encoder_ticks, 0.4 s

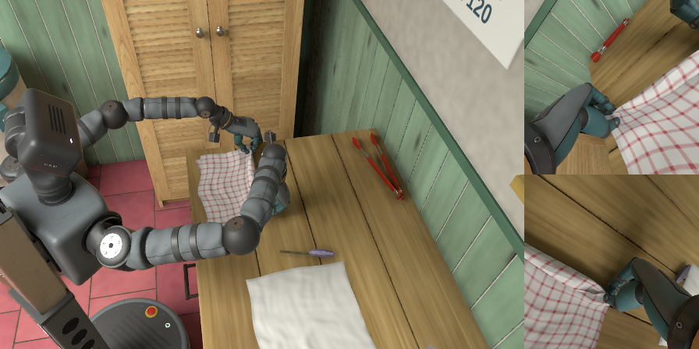R joints 118 56 -120 85 105 -83 72, 451 -279 876, -38 45 -81, 56 -59 -58, 0, tips 14 32 125, 18 48 125, 5 47 126, -12 47 122, -28 49 110. L joints 96 -2 -101 45 101 -42 -2, 604 -119 876, 12 -6 -99, -66 74 -13, 2, tips 17 -35 123, 20 -51 125, 4 -52 125, -13 -54 122, -29 -56 110. Torso joints 603. Camera -163 -738 1879, 53 39 -75, 60 -80 0
3392,2687,682,3017,3241,1099,2869,0,14,32,125,18,48,125,5,47,126,-12,47,122,-28,49,110,3144,2020,898,2560,3194,1573,2031,2,17,-35,123,20,-51,125,4,-52,125,-13,-54,122,-29,-56,110,603

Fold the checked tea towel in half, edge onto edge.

3394,2685,683,3011,3242,1095,2864,0,17,56,116,19,36,120,5,41,123,-12,47,122,-27,49,110,3119,2030,970,2501,3170,1593,1967,32,15,-23,124,21,-71,125,4,-70,125,-13,-71,122,-28,-73,109,599
